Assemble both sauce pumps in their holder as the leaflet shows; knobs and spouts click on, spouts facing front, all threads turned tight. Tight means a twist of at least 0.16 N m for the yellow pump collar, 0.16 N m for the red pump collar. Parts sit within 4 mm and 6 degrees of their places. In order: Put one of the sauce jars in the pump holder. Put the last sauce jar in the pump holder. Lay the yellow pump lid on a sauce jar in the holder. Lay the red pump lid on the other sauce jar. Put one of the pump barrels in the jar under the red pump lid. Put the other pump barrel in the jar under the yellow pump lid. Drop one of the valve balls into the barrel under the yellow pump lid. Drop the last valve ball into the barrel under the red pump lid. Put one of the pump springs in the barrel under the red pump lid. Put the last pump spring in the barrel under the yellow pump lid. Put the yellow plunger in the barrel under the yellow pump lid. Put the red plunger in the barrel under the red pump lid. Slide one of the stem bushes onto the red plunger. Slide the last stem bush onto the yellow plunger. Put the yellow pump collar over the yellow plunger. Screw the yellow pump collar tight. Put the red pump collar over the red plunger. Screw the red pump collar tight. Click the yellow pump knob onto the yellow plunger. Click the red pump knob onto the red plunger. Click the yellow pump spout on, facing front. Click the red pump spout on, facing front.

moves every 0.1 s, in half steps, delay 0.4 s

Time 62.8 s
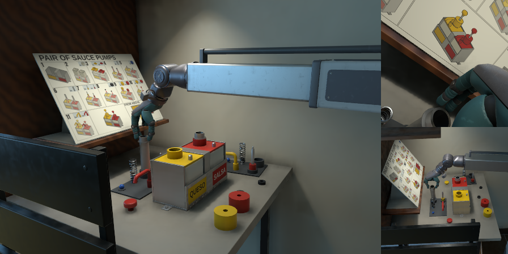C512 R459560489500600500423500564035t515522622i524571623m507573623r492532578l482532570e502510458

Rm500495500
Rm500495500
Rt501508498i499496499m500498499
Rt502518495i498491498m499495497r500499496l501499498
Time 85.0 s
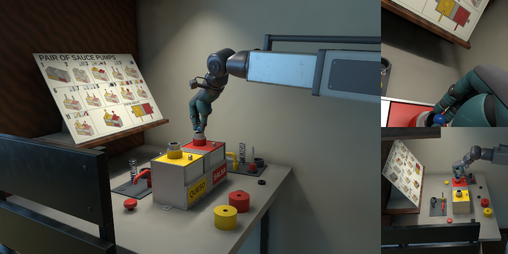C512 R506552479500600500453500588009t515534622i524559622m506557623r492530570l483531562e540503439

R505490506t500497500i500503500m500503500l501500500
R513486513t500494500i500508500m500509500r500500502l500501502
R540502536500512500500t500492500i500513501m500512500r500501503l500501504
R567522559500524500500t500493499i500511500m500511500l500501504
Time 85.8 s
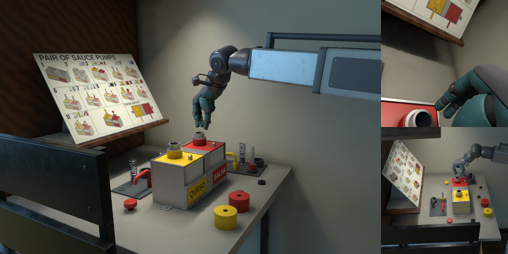C512 R512551485500600500461500592029t515525623i524570623m506569623r492530572l482531565e545503444

R586538573500532498500l500501502
R575536566502528498500r500500501l500500502
R549534545502520498500r500500501
R525530524502510500500
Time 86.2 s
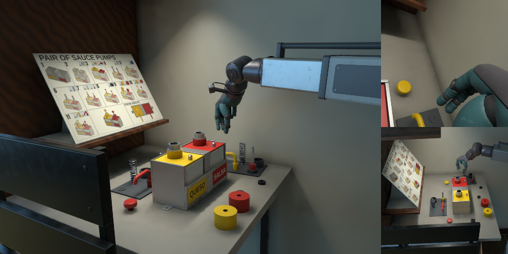C512 R532559501499600499484501599035t514523622i524573623m506573623r491532576l482532567e557510456

R507518509500504500500l500500501
R500506502
Rl501500501
hold
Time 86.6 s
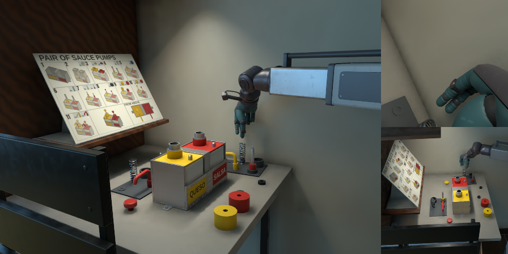C512 R546567513500600500502500600035t514522622i524573623m506573623r491532578l482532569e563517464

R498502500
R498516500l500500501
R498532500
R498540500
R498540500
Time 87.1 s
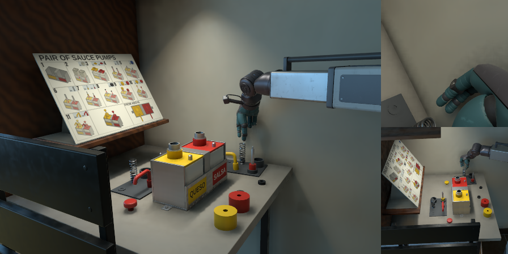C512 R547569513500600499503501600035t514522622i524573623m506573623r491532578l482532570e563517464

R498524500
hold
hold
hold
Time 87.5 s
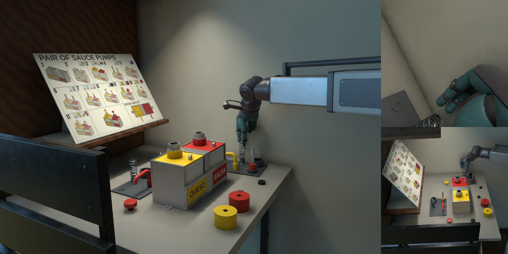C512 R547574513500600499503501600035t514522622i524573623m506573623r491532578l482532570e563522465

Rt501503501i500496500m500496500
Rt501504501i500494500m500494500
Rt500505500i500494500
Rt500505500i500494500m500494500
Rt500505500i500494500m500494500
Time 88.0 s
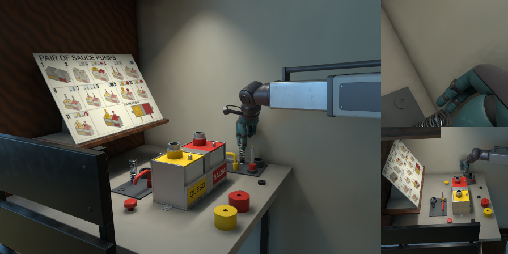C512 R547578513500600499503501600034t515523622i524572623m506572623r491532578l482532570e563525464

Rt500505500i500494499m500494500
Rt500501500i500494499m500494500
Rt500504499i500499500m500498499
Rt501511496i499497499m500497498r500499497l501500499
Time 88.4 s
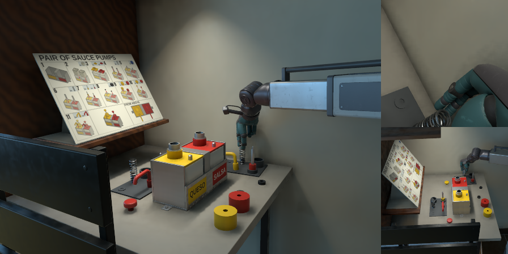C512 R547577513500600499503501600020t515529622i524564623m506564623r491532578l482532570e563525464

Rt502517494i498495499m500495497r500499496l502499496
R498494500t502517494i498492498m500493497r500499496
R498480500t502515495m500492497r500499496l502499496
R496464496i499491498r500499496l501499496
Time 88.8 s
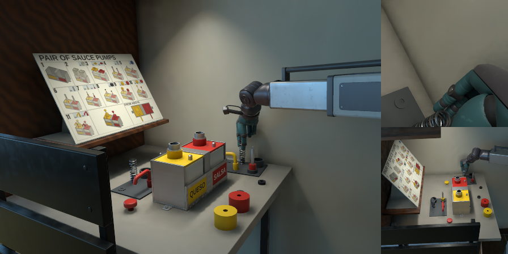C512 R547577513500600499503501600018t515529622i524562623m506562623r491531578l482532570e563525464

R487452489r500499496l501499496
R469440475r500499496l501500496
R447432457r500499496l501500497
R432424445r500499496l501500497
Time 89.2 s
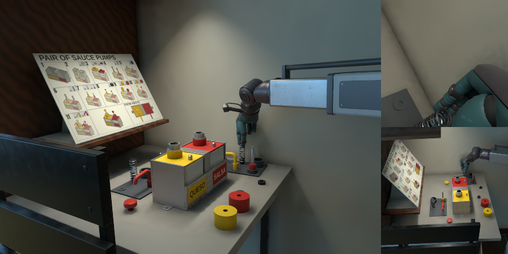C512 R546574513500600499503501600016t515531622i524562623m507562623r492530574l483531565e563523464

R429422441r500499496
R429424439
R427424439500500500500r500500496l500501499
R427424441
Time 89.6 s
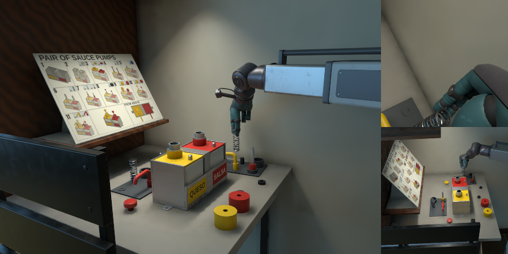C512 R536558505500600500503500600016t515531622i524562623m507562623r492529569l484530560e554509457

R427422441
R430434443
R432452443r500500497l500501500
R449482457
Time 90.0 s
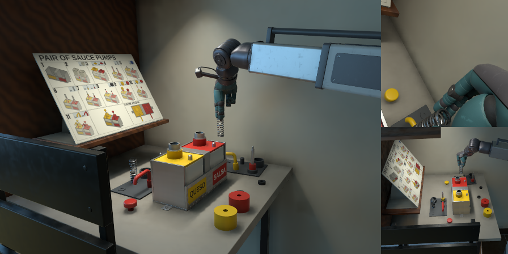C512 R522543493500600500503500600016t515531622i524562623m507562623r492528566l483530558e544498448

R474514481
R492526497
R498514500
hold
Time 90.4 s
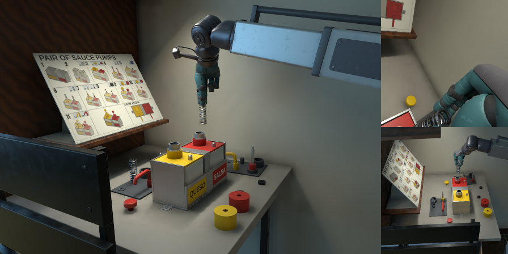C512 R507531481500600500503500600016t515531622i524562623m507562623r492528565l483531557e530486438

hold
hold
R500500502
hold
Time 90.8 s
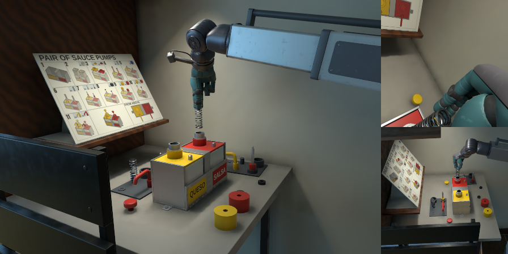C512 R505534479500600500503500600016t515531622i524562623m507562623r492528564l483531557e527488436

R500500502
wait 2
R500502502t503514495m499492496
hold
R500504502
R500508502
R500510502
R498510502
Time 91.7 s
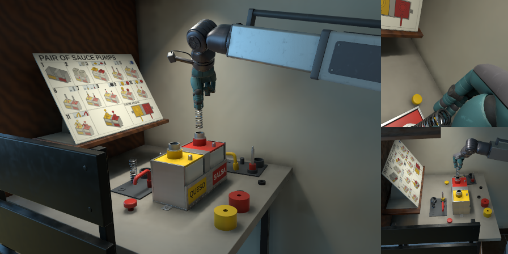C512 R506534479500600500503500600016t515531622i524562623m506562623r492528564l483532557e528488436

R498510500
R498510500
R500510502
R500510502t502515495m500494498
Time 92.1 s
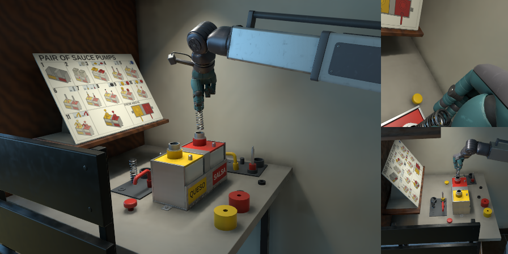C512 R506536480500600500503500600016t516530622i524561623m506561622r492528564l483532557e528490436

R500510500
R500500500
R498498502
hold
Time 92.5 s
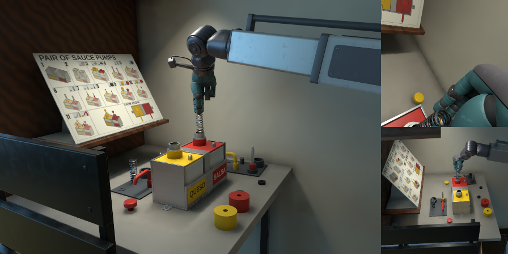C512 R506538480500600500503500600016t516530622i524561623m506561622r492528564l483532557e528491436

hold
hold
hold
hold
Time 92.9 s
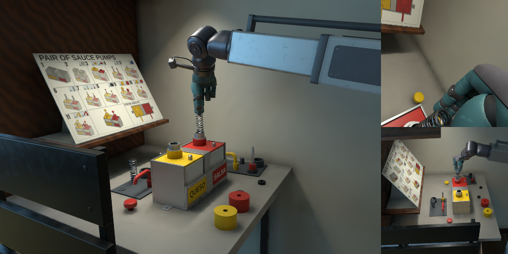C512 R506538480500600500503500600016t516530622i524561623m506561622r492528564l483532557e528491436

R500498500
hold
R500498500500500502500
R500498502500500504500
R500498502498500504500
R500500500498500504500
R500502500
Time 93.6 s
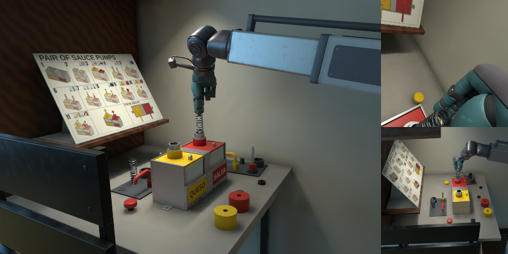C512 R506538479500600500503500600016t516530622i524561623m506561622r492528564l483532557e528491436

R500504500500500502500
R500508502
R500510502
R498508502
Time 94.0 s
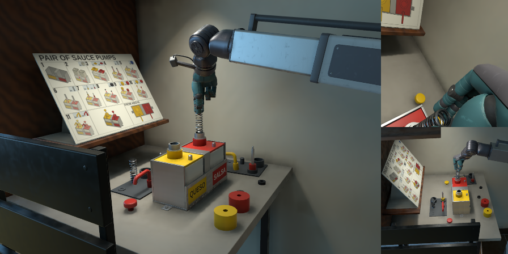C512 R506537479497600499503501600016t516530622i524561623m506561622r492528564l483532557e530491436

R498506500
Rt501515495
hold
hold
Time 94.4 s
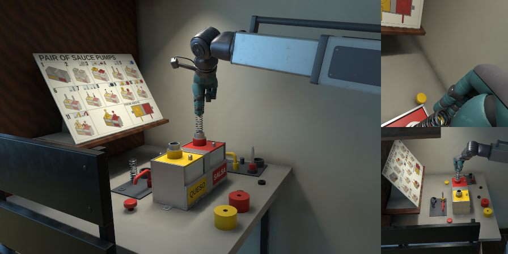C512 R506539479496600500503501600016t516530622i524561623m506561622r492528564l483532557e530492436

R500516502
R500532502
R500544500
R498548500
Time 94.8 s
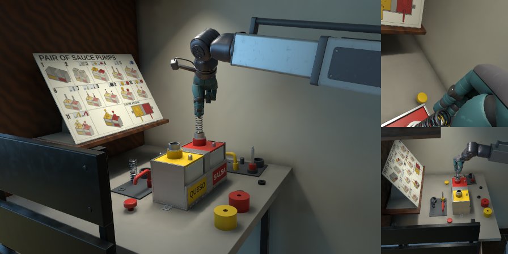C512 R506540479496600500503501600016t515530622i524561623m506561623r492528564l483532557e530493436

R498542500
R500528502
R500514502
R500504500
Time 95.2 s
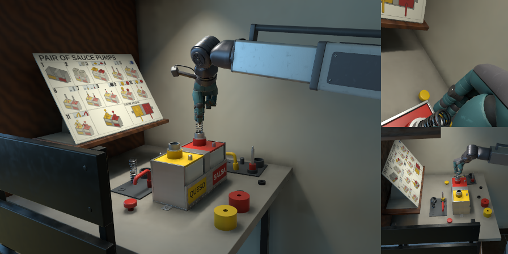C512 R506546479496600500503501600016t515530622i524561623m506561623r492528564l483532557e530498436

hold
hold
Rt502511497i499494499m500495499
Rt501504499i500498499m500498499r500500499
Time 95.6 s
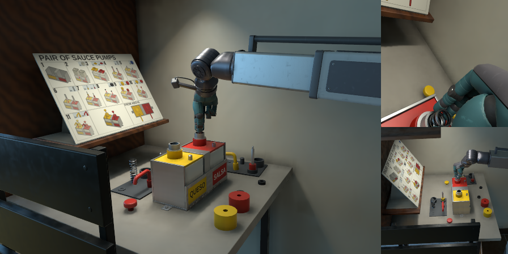C512 R506552479496600500503501600016t515530622i524561623m506561623r492528564l483532557e530504436

R500500502500498500500t500499500i500501500m500500499r500500499
Rm500501500r499500500
R498500500500498500500i500501500m500501500r499500500
R498498500t500499500i500501500m500501500r500500499
R500486500t500497500i500504500m500504500r500500501l500500501
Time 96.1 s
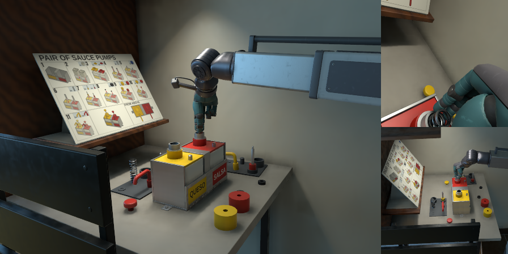C512 R506552479496600500503501600017t515529622i524561623m506562623r492528564l483532557e530504436

R498468502500504500500t500493500i499509500m500508500r500500503l500499504
R492440501500502500500i499509500m500509500r500501506l500500508
R480420500500496500500t500497500i500506500m500506500l500500505
R447438498500486498500i500502500r499502508l500501507
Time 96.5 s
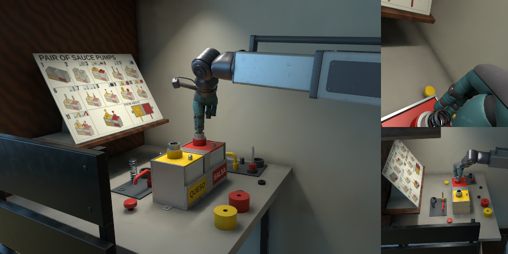C512 R506551479496600500502500600021t515527622i524564623m506564623r492528564l483532557e531503436

R413474495500476498500
R399518495500472498500r499502506l500501504
R399550495500472498500r500501503l500501502
R403566494502474498500l500501502
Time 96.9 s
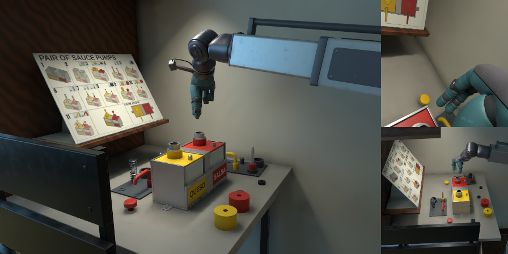C512 R503538479496600500500500600035t514522622i524573623m506573623r492529570l482531563e529493436

R405570494502474500500r500500501l500500503
R405572494500474500500
R405572494500474500500
R411568495502474500500
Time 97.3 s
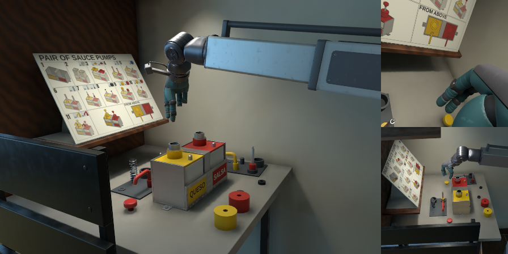C512 R481543478499600499480501598035t514522622i524573623m506573623r491531577l482532568e514494437

R421564494502478500500
R449552495500486500500
R478536498500494502500
R494520501500498502500
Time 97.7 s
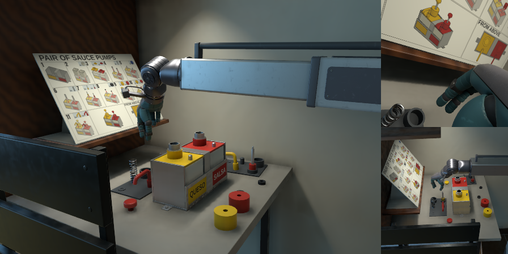C512 R461559477500600500462501592035t514522622i524573623m506573623r491531578l482532570e498507439

hold
hold
hold
R500518500
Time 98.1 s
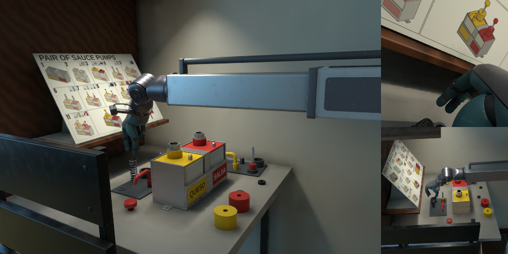C512 R451568476500600500454500589035t514522622i524573623m506573623r491531578l482532570e489516440

R500534500
R500540500
R502538500
R500524500
hold
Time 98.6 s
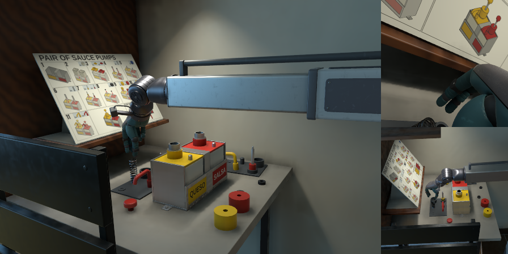C512 R451571476500600500453500589035t514522622i524573623m506573623r491531578l482532570e489520440

hold
hold
Rt501504500i500496500m500497500
Rt501506500i500495500m500495500
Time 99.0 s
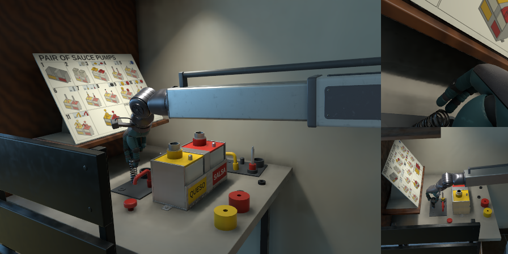C512 R451578476500600500453500589035t514522622i524573623m506573623r491531578l482532570e489525440

Ri500495500m500495500
Rt500505500i500495500m500495500
Rt500504500i500495500m500495500
Rt500504500i500494500m500495500
Rt500502500i500494499m500495500
Rt500502499i500499500m500499500
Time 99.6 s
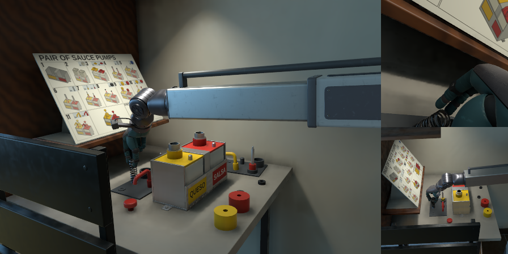C512 R451578476500600500453500589026t515527622i524568623m506568623r491531578l482532570e489525440

Rt500509497i499497499m500498498r500500498l501500499
Rt501515495i499495499m500496498r500499496l501499497
Rt502516494i499492498m499493497l502499496
Rt502515495r500499496l502499496
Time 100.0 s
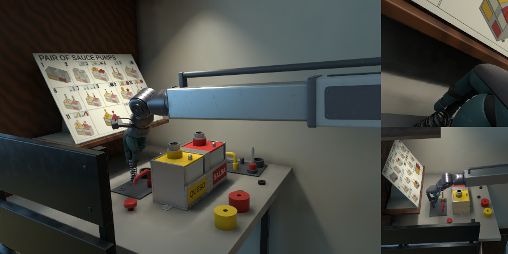C512 R451577476500600500453500589019t515529623i524562623m506563623r491531578l482532570e489525440

R500492502i498491498m499492497r500499496l502500496
R500478502r500499496l501499496
R502458500m500492497r500499496l501499496
R502438500i499492498r500499496l500499496
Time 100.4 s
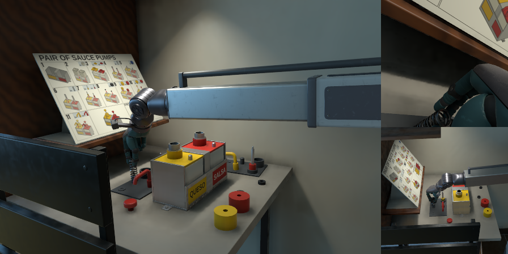C512 R451578476500600500453500589016t515532621i524563623m506564623r491530575l483531566e489525440

R510418495r500499496
R521396486r500499496l500501498
R541392469r500499496
R562404455
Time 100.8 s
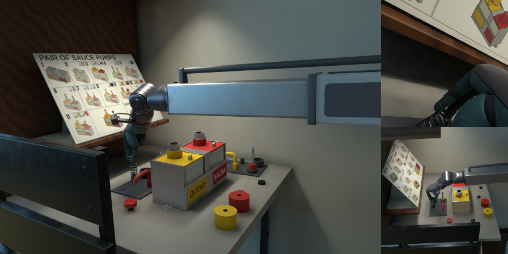C512 R451571476500600500454500589016t515532622i523563623m506563623r492529571l484530561e489518440

R578422443r500500496l500501499
R590442434
R593454432
R591460432
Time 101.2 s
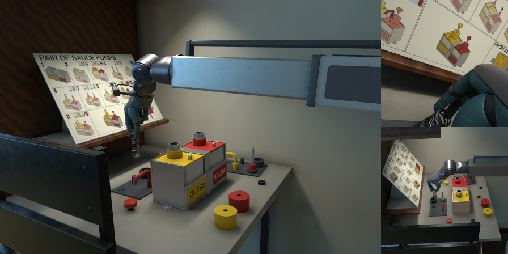C512 R456552472500600500453500589016t515532622i524562623m506563623r492528568l483530558e494503436

R577474446
R551490464
R524500483
R508502495
